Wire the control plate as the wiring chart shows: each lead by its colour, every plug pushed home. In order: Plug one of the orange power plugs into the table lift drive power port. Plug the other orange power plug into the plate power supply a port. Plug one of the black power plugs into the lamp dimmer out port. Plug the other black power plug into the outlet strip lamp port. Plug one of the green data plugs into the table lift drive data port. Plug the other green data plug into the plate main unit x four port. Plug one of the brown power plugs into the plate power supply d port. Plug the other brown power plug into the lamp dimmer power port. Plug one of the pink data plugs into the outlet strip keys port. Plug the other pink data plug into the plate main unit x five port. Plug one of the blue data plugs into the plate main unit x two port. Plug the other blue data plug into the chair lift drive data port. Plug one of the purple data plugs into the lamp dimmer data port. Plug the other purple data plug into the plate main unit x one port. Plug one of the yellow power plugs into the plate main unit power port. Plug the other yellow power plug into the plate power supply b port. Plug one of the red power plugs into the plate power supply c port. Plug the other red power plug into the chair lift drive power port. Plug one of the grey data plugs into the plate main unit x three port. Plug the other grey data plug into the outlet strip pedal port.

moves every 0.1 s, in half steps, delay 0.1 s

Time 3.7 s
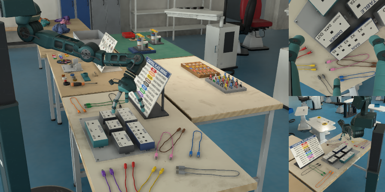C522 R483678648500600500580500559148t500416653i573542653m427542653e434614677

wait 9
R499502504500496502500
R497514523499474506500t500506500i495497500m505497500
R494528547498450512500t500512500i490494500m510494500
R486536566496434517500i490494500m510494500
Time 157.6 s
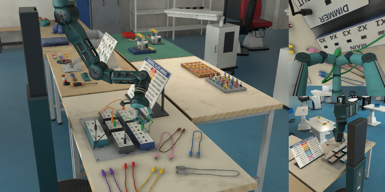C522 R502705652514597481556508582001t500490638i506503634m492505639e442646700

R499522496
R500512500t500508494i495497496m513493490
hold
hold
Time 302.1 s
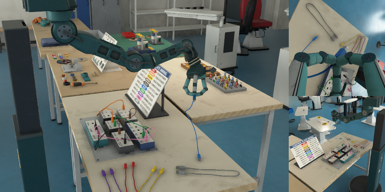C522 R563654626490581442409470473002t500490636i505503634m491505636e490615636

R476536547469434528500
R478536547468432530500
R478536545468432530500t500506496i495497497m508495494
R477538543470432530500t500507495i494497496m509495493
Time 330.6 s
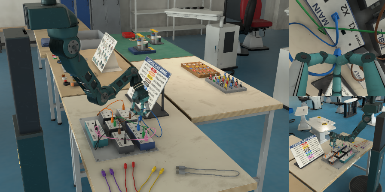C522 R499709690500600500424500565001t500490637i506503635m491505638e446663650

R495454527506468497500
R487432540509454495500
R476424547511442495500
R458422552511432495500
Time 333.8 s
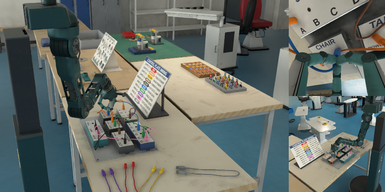C522 R451713715493599512440506420001t500490637i506503635m491505637e424674632

R498512500481500490500t500505497
R498512498483500492500t500506497i497498498m508495495
R499510496487500496500t500506496i496498497m509495494
Rt500507496i495497496
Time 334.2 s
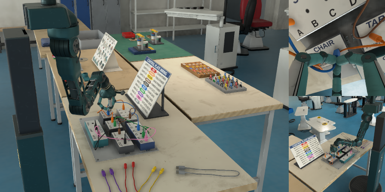C522 R450713715499600501440500420001t500490637i506503635m491505637e424672638

Rm510494493
Rt500508495i494497495
R499510496i493496495m511493492
R501516494t500509494i493496494m512493491
R501520492496500501500i492495494
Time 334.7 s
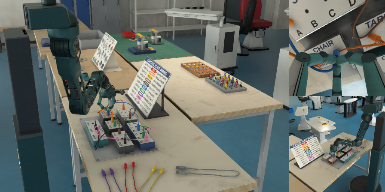C522 R450713715499600500440500420001t500490637i506503635m491505637e424672639

R501524490494500501500t500510493i492495493m513492490
R499528490492500501500i491495492m514492489
R499530490t500511493i490494492
R499530490m515491489
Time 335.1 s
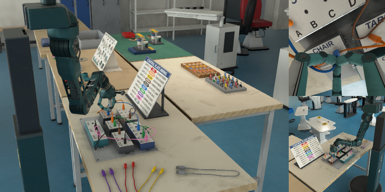C522 R450714715499600499440499420001t500490636i506503634m491505636e425672639

hold
Rt500512492i488493491m516491488
Rt500513492m517490487
hold
R499526490i487493490
R499516494496500501500t500508495i493496494m512493491
R500504498500500500500t500497499i504502500m500500498
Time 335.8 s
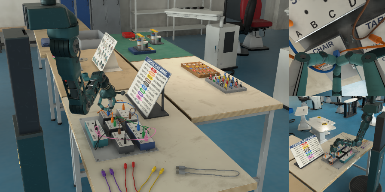C522 R451714715499600499440499420002t500490636i506503634m491505636e425672640

R500500500t500489500i512507502m491505500
Rt500487501i514508503m489506501
Rt500489502i511506503m489506502
Ri505503501m495503501
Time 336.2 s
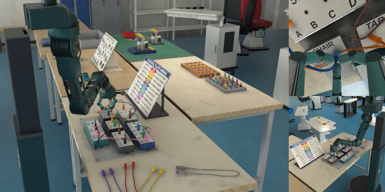C522 R451714715499600500440499420018t500482636i514508635m486508636e425672639

R500510500t500499500
R500522500
R500526500t500501500
R498520500t500504500i498499500m503498500
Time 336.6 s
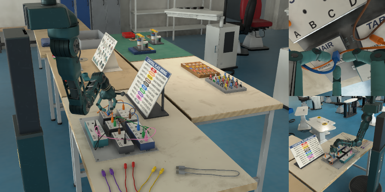C522 R451716715499600499440499420029t500477637i519511636m481511637e424672639

R498512500t500506500i496498500m505497500
hold
Rt500504500i496498500m505497500
Rt500499500i496498500m505497500
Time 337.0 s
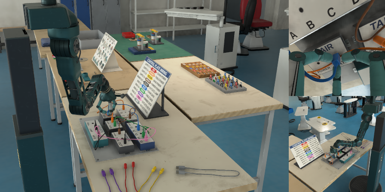C522 R450719715499600499440499420021t500482637i517510636m484509637e424672638

Ri496498500m505497500
Ri496498500m501500499
Ri496498500m500500499
Ri496498500
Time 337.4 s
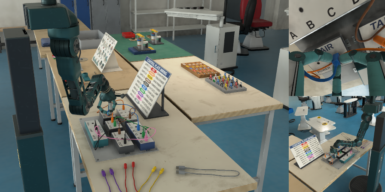C522 R450719715499600499440499420015t500481637i513507636m488507637e424672638

Ri498499500
Rt500508496i492495494m509495494
Rt500514491i485491486m517490486
Rt500517488i481489481m521488481
Ri481489481m521488481
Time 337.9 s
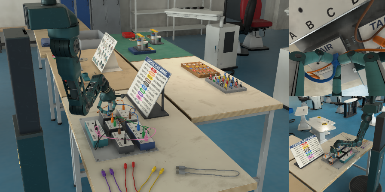C522 R450719715499600499440499420012t500483636i510506636m488507636e424673638

Rt500516489
hold
hold
Rt500518487i478487478m524486478
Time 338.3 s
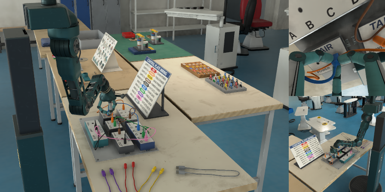C522 R450719715499600499440499420012t500483636i510506636m488507636e424673638

Rt500520485i476486475m526485475
Rt500522482i474485471m528484471
hold
Rt500523482
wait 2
R502496502
R502490502
R502486502t500523481i473485470m529483469
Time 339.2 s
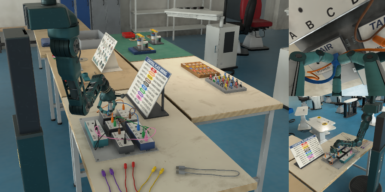C522 R450719715499600499440499420011t500483637i510506637m488507637e424673638

R500482502502500498500
R502478502
R502478502t500524480i472484468m530483467
R506486503
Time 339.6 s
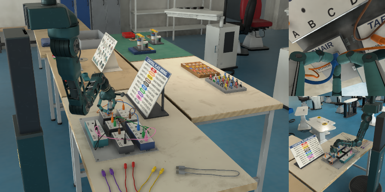C522 R450716715500600500440500420008t500482639i504502633m488507638e424672638

R508498503t500525479i493496496m528484470
R508506503t500522482i508505517m524486476
R502510500t500521485i511507521m522487481
R494506497t500518489i510506514m519489486
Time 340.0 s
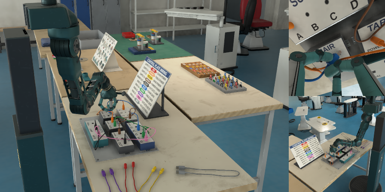C522 R452716716500600500440500420013t500482639i488493621m489506638e425672639

R487502494t500519487i504502505m521488483
R485500494t500522484i499500500m524486478
R485500496t500524481i495497496m526485473
R485500496
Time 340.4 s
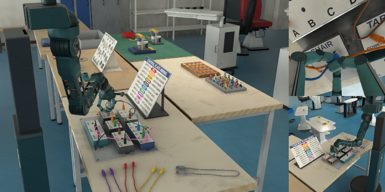C522 R449716715500600500440500420010t500482641i492495625m489506640e424673638

R483500494i497498498
R483500494t500522485i502501504m523487479
R485500496t500519487i506503506m520488482
R485500496
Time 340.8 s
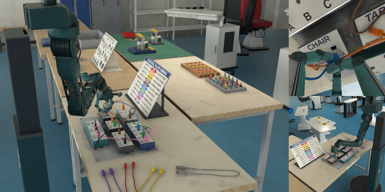C522 R446716714500600500440500420012t500482641i489493624m489506640e423673637

R487500496t500521486i502501502m522487481
Rt500523483i498499499m525486477
R504498501t500525481i496498497m527484473
R508496503t500525480i496497496
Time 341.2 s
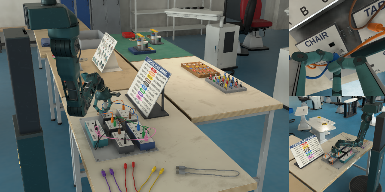C522 R444716713500600500440500420011t500482641i490494625m489506641e422673636

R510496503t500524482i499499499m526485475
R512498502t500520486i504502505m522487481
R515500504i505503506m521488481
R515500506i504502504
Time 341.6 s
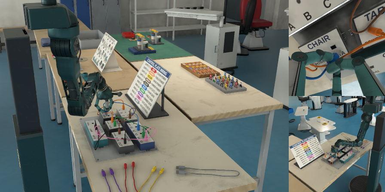C522 R447715714500600500440500420012t500482641i489494625m489506641e423673637

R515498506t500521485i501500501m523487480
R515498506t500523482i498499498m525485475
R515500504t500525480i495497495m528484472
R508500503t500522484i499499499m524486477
